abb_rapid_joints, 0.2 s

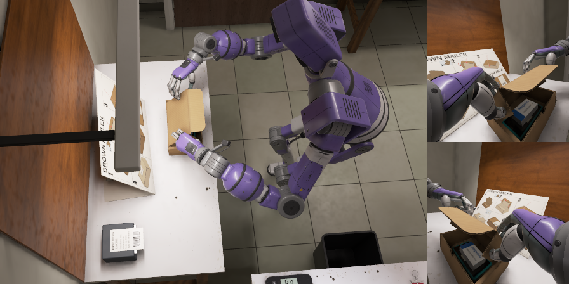R joints 53 24 -9 107 65 -65 -1, 556 -84 124, 11 59 -80, 82 41 41, 36, tips 15 22 124, 21 72 126, 4 73 125, -12 73 122. L joints 57 39 -21 107 74 -51 3, 556 102 123, 11 -59 -80, -82 40 -40, 37, tips 14 -21 125, 24 -74 126, 6 -72 125, -10 -40 65. Torso joints 382. Base. Camera 554 836 1614, -6 -43 -90, -100 8 3
T_ROB_R: MoveAbsJ [52.9,24.3,-9.3,107.1,64.9,-64.8,-1.5], vmax, fine, tool0;
T_ROB_R: g_MoveTo 36.0;
T_ROB_R: Set_thumb [15.1,21.5,124.0];
T_ROB_R: Set_index [21.3,72.4,125.7];
T_ROB_R: Set_middle [3.9,72.7,125.4];
T_ROB_R: Set_ring [-12.4,73.3,121.6];
T_ROB_L: MoveAbsJ [56.5,39.5,-21.4,106.5,74.1,-51.3,3.5], vmax, fine, tool0;
T_ROB_L: g_MoveTo 36.7;
T_ROB_L: Set_thumb [14.4,-21.1,124.6];
T_ROB_L: Set_index [24.3,-73.6,125.9];
T_ROB_L: Set_middle [5.9,-72.1,125.0];
T_ROB_L: Set_ring [-10.1,-40.0,65.0];
Set_torso [382.0];
Set_base [0.0,0.0,0.0];

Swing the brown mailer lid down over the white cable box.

T_ROB_R: MoveAbsJ [48.2,24.0,-8.5,107.9,66.1,-59.7,-8.4], vmax, fine, tool0;
T_ROB_R: g_MoveTo 35.8;
T_ROB_R: Set_thumb [15.9,21.5,123.7];
T_ROB_R: Set_index [20.3,72.2,124.7];
T_ROB_R: Set_middle [3.9,73.0,125.3];
T_ROB_L: MoveAbsJ [51.4,39.5,-20.4,107.6,74.0,-45.7,-2.7], vmax, fine, tool0;
T_ROB_L: g_MoveTo 37.5;
T_ROB_L: Set_thumb [14.7,-20.8,124.6];
T_ROB_L: Set_index [23.7,-73.0,125.9];
T_ROB_L: Set_middle [5.9,-72.3,125.0];
T_ROB_L: Set_ring [-10.1,-40.0,64.9];
